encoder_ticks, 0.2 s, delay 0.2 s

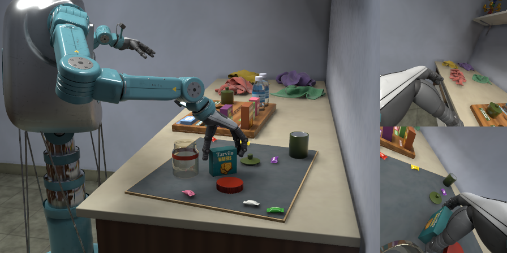R joints -12 69 5 103 59 -46 15, 433 -482 68, 0 1 -100, 100 0 0, 88, tips 15 -5 125, 24 99 126, 7 98 126. L joints -25 45 38 138 33 -58 97, 429 430 247, 71 -41 -57, -50 -86 0, 96, tips 15 12 123, 21 -106 124, 4 -106 125. Torso joints 324. Base. Camera 4 -1550 484, 29 92 -28, 95 -30 -2
1914,2833,2109,3225,2716,1529,2215,88,15,-5,125,24,99,126,7,98,126,1759,2565,2483,3618,2421,1387,3151,96,15,12,123,21,-106,124,4,-106,125,324,0,0,2048

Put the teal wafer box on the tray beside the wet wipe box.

1914,2833,2109,3226,2713,1529,2215,79,15,0,125,24,95,126,7,94,126,1759,2565,2483,3618,2421,1387,3151,96,15,12,123,21,-106,124,4,-106,125,324,0,0,2048
